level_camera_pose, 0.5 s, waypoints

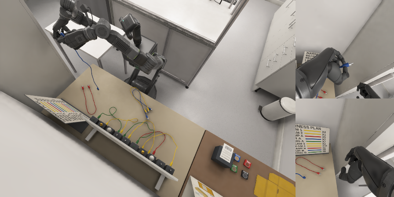R -482 703 745, 11 96 -25, -91 0 -41, 13, tips 17 27 106, 17 66 108, 6 44 74, -10 40 66, -21 39 59. L -384 529 590, -80 39 46, 49 0 87, 2, tips 17 -35 106, 19 -57 108, 7 -45 62, -10 -42 56, -22 -42 51. Base. Camera 1105, 8 89 44, 100 -9 0
R379676436511596475409500459013t500500500i500500500m500500500r500500500l500500500 L404632397420539546549500587002t500500500i500500500m500500500r500500500l500500500 B500500500

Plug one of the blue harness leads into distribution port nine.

R380676436511596475409500459013 L430666376416553514512494599000t503481488i504519487m500501500
